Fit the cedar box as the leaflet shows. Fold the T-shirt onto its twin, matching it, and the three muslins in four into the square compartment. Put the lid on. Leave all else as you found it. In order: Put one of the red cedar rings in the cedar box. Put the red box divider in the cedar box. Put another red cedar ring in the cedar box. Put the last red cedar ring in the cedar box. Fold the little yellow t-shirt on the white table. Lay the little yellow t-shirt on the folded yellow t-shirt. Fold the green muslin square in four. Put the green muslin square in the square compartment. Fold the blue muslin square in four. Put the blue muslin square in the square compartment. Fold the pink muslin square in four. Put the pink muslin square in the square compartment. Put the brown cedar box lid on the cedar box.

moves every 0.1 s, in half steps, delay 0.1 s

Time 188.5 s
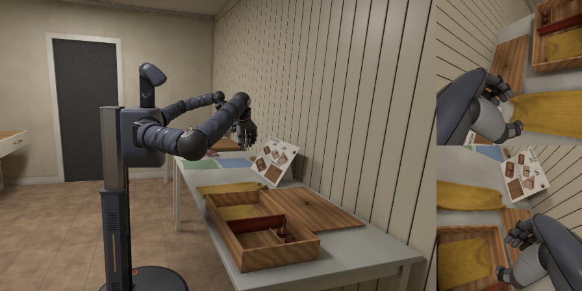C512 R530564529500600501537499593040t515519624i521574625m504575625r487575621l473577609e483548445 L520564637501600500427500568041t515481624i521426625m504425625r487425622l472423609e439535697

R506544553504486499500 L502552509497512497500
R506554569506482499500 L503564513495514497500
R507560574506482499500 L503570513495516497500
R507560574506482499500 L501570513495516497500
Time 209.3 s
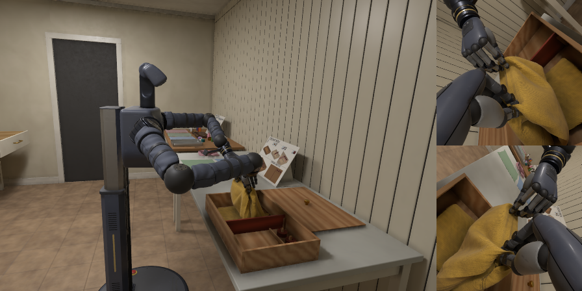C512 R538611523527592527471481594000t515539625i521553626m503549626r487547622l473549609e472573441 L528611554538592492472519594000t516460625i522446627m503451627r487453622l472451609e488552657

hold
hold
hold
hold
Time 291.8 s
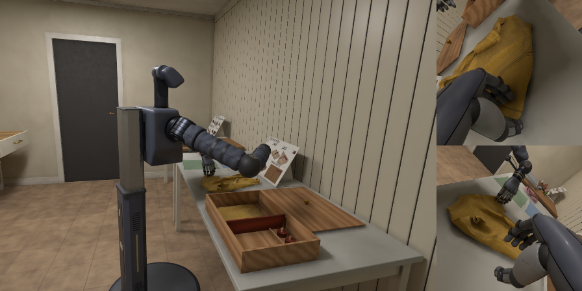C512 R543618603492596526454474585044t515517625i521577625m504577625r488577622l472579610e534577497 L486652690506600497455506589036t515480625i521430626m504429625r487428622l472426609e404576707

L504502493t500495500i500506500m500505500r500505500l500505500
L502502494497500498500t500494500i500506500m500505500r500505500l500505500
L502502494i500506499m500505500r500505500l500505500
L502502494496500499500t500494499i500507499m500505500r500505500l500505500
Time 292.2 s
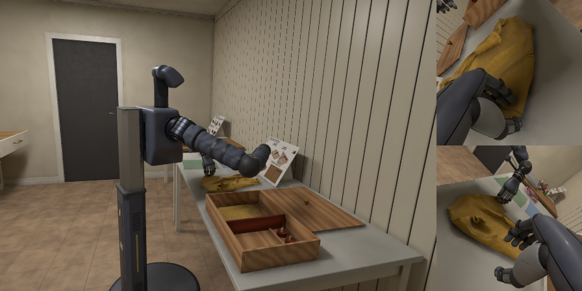C512 R543618602492596526454474585044t515517625i521577625m504577625r488577622l472579610e534577497 L487652689507600495455507589023t515475625i521438626m504436625r487435622l472433609e404576707

L504502493494500498500t500493500i500506500m500505500r500505500l500505500
L503502495495500497500m500505500r500505500l500505500
L501502496495500497500t500495500i500505500m500505500r500505500l501505500
L502504494492500497500t500494500i500506500m500505500r500505500l501506500
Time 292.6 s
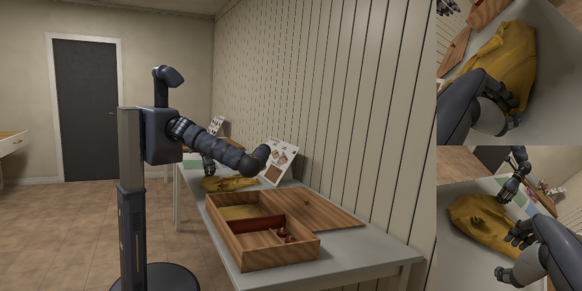C512 R543618602492596526454474585044t515517625i521577625m504577625r488577622l472579610e534577497 L488652688509599492455511589011t515469625i521445626m504442625r487441622l472440609e404577706

L503504495492500497500t500493499i500506499m500505500r500505500l500505500
L502504497495500497500t500493500i500506499m500505500r500506500l500505500
Lt500494500m500505500r500506500l500505500
Lt500498500i500502500m500505500r500506500l500505500
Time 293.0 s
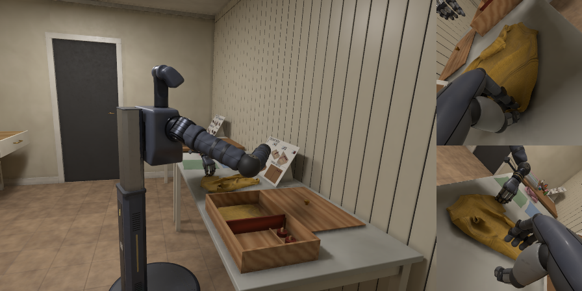C512 R543618602492596526454474585044t515517625i521577625m504577625r488577622l472579610e534577497 L488652687511599488455516588001t515465625i521450625m504447625r487447622l472445609e404579706

Lt501490497i500506498m500502499l500504500
Lt502475490i499515494m501506497
Lt504462482i497521490m501509495
Lt505460479i495522489m501509495
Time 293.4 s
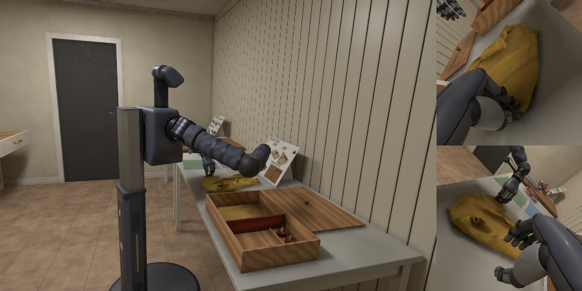C512 R543618602492596526454474585044t515517625i521577625m504577625r488577622l472579610e534577497 L488652687511599488455516588000t515462625i523451625m504451625r487453622l472451609e404579706

L498502499i493519490m501509495
Li495521489
L500498500498500499500m502510495
L501490496496500499500i496523488
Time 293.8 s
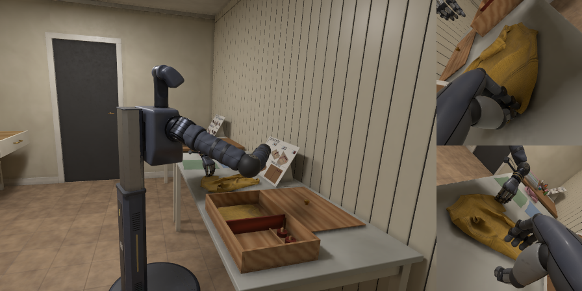C512 R543618602492596526454474585044t515517625i521577625m504577625r488577622l472579610e534577497 L488652687511599488455516588000t512458624i522450626m502452625r487453622l472451609e404579706

L501482491492500497500
L502474489492498494500t508463480
L502470487490498493500
L500468486489498495500
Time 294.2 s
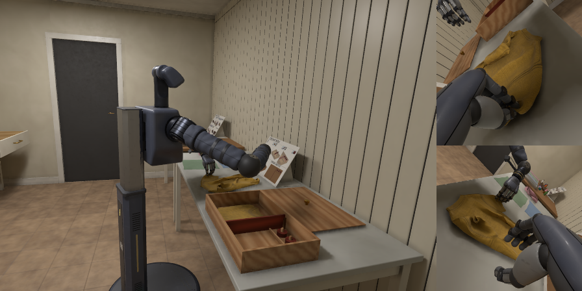C512 R543618603492596526454474585044t515517625i521577625m504577625r488577622l472579610e534577497 L489647685514597482455522587000t512458624i522450626m502452625r487453622l472451609e401578706

L502468487489498495500
L502468487489498495500
L502472487490498493500
L502480489493498496500
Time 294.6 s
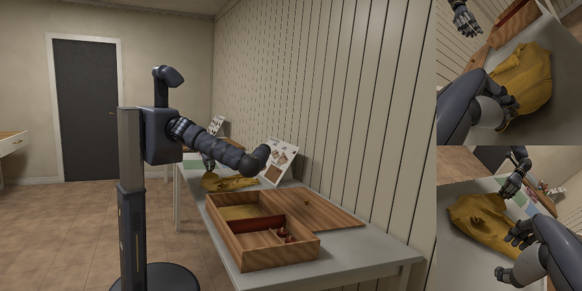C512 R543618603492596526454474585044t515517625i521577625m504577625r488577622l472579610e534577497 L489641682517595475455530584000t512458624i522450626m502452625r487453622l472451609e399578706

L502488494496498499500
hold
L500500500498500499500
hold
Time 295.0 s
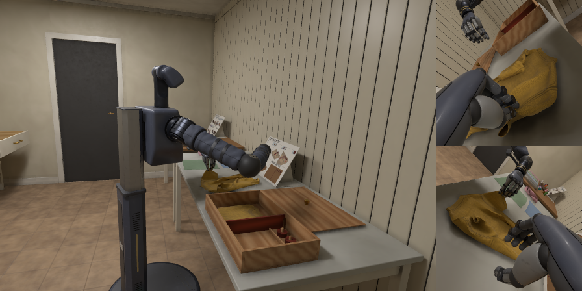C512 R543618603492596526454474585044t515517625i521577625m504577625r488577622l472579610e534577497 L489638680519594472455534582000t512458624i522450626m502452625r487453622l472451609e398577706

hold
hold
hold
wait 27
L502494494
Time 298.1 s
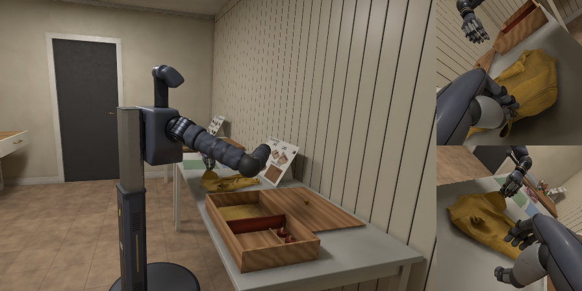C512 R543618603492596526454474585044t515517625i521577625m504577625r488577622l472579610e534577497 L489638680520594472455534582000t512458624i522450626m502452625r487453622l472451609e398578706

L505490489
L508486481498498499500
L509482475e501490503
L511480473498498499500
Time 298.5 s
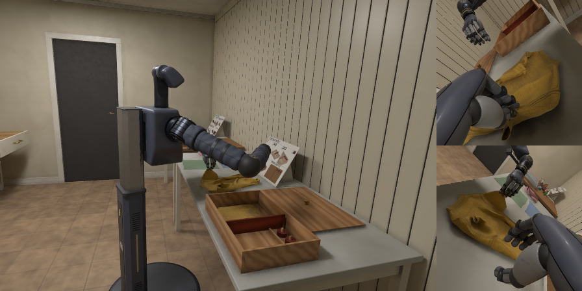C512 R543618603492596526454474585044t515517625i521577625m504577625r488577622l472579610e534577497 L491636678520594471454535582000t512458624i522450626m502452625r487453622l472451609e398577706

L509480475497498498500
L509480475497498498500
L511480473497498498500
L511480473497498498500
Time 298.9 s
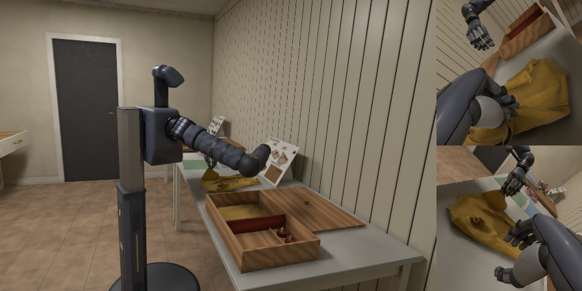C512 R543618603492596526454474585044t515517625i521577625m504577625r488577622l472579610e534577497 L493631671522593470454537580000t512458624i522450626m502452625r487453622l472451609e399576707

L511480473
L511482473498498499500
L512484472497496498500
L513488470
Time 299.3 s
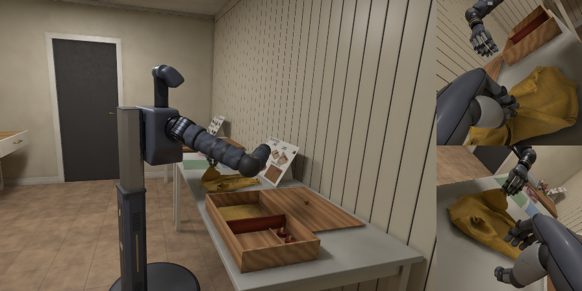C512 R543618603492596526454474585044t515517625i521577625m504577625r488577622l472579610e534577497 L496627665523592468453539579000t512457624i522450626m502452625r487453622l472451609e399576707

L513492470497498498500
L514498468497498498500e512502501
L514504468497498498500e514502500
L514506471497498498500
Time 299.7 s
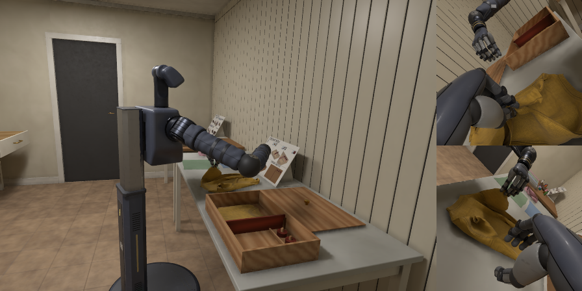C512 R543618603492596526454474585044t515517625i521577625m504577625r488577622l472579610e534577497 L498626659525591467452541577000t512457624i522450626m502452625r487453622l472451609e401576707

L514510471497498498500
L514512471497498498500
L514512471497498498500
L514514471497498498500
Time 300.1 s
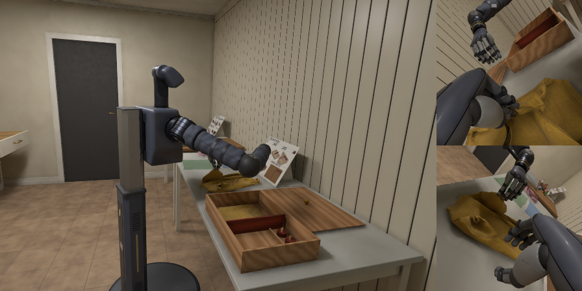C512 R543618603492596526454474585044t515517625i521577625m504577625r488577622l472579610e534577497 L502628652527590465451544575000t512457624i522450626m502452625r487453622l472451609e406580705

L513516473497498498500
L514516476497498498500
L513516477497498498500
L513518477
